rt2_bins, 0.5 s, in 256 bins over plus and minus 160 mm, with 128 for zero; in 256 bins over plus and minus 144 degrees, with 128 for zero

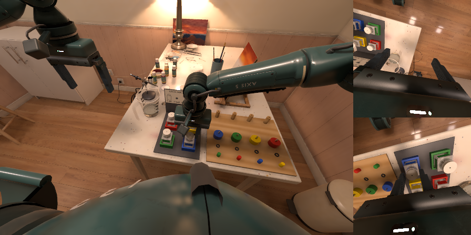R 394 8 88, 1 0 -100, 1 100 0, 37. L 390 314 270, 0 0 -100, 0 100 0, 110. Base. Camera 107 13 492, 66 11 -74, 16 -99 0

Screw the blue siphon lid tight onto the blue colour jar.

0 128 127 136 128 128 128 115 128 128 128 128 128 128 0 128 128 128
